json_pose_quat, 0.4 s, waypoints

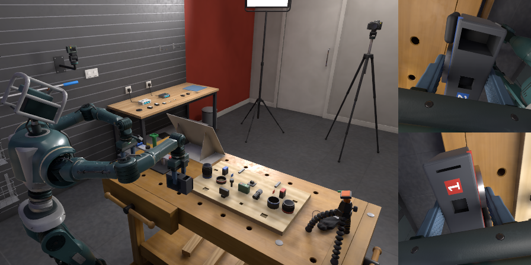R 492 -440 201, 1 -1 -100, 98 22 0, 56. L 414 -97 201, 0 1 -100, -97 -22 0, 56. Base. Camera -245 -1381 969, 62 67 -40, 73 -68 -1
{"right": {"position": [0.492, -0.440, 0.201], "rotation": [0.006, 0.625, 0.781, -0.002], "gripper": 0.056}, "left": {"position": [0.414, -0.097, 0.201], "rotation": [0.002, -0.782, 0.623, 0.003], "gripper": 0.056}, "base": [0.000, 0.000, 0.000]}

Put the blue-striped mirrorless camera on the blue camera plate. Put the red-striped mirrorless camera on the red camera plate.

{"right": {"position": [0.492, -0.440, 0.202], "gripper": 0.046}, "left": {"position": [0.414, -0.097, 0.203], "gripper": 0.046}, "base": [0.006, 0.011, -0.002]}
